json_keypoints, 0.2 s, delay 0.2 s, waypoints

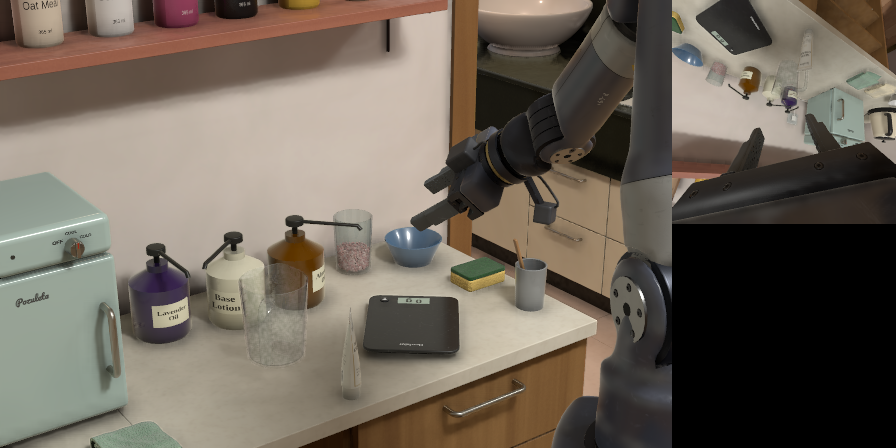R 351 -313 306, 73 -34 -59, 12 92 -38, 62. Camera 176 1042 827, 20 -91 -37, -98 -21 -2
{"arm": {"points": [263.3, -272.3, 376.7, 346.4, -350.3, 321.3, 355.9, -275.4, 290.2]}}

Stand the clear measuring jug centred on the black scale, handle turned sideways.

{"arm": {"points": [314.5, -277.9, 395.4, 386.1, -356.9, 326.9, 386.1, -283.6, 291.0]}}
